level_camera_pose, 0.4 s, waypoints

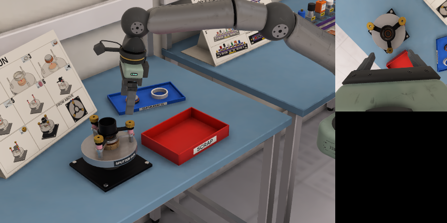R -122 744 1309, -15 99 -3, -18 0 98, 95. Base. Camera 1810, -1 51 86, 100 2 0
R470686577485599497482500598095 B500500500

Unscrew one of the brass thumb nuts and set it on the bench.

R470692577487599500501500600030
